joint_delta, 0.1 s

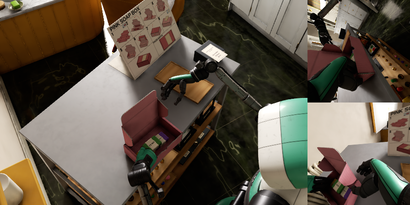R joints 37 28 -2 96 72 -77 27, 580 -166 896, -13 80 -59, 99 11 -7, 44, tips 16 18 125, 21 77 125, 4 77 125, -12 79 121, -27 80 109. L joints 32 31 -24 111 56 -71 -65, 530 98 787, 48 0 -88, 0 100 0, 3, tips 13 -37 123, 24 -54 124, 5 -56 125, -13 -59 121, -28 -88 110. Torso joints 178. Base. Camera 172 475 1904, 36 -47 -81, -80 -60 -1

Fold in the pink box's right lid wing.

R483526508532521483428502t499498500m500500500r500500500l499501500 L497496491477499505486497t507466482i496515493m500510495r501504499l500499500 T499 B500500500
